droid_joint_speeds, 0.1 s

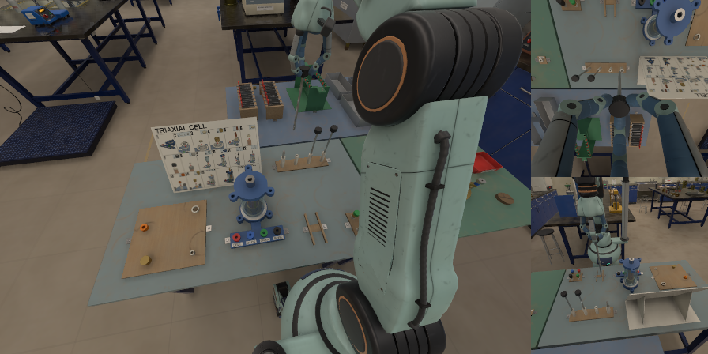R joints -1 26 46 0 102 -59, 542 7 485, 0 0 -100, 50 87 0, 23, tips 0 -20 146, 16 10 146, -17 10 146. Torso joints 304. Base. Camera 41 199 718, 56 -9 -82, -16 -99 0

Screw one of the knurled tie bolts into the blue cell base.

[-0.40, -0.56, 0.87, -0.04, -0.31, 0.39, 0.94, 0.000, 0.000, 0.000, 0.000, 0.000, 0.000, 0.000, 0.000, 0.000, 0.000, 0.000, 0.000, 0.00]
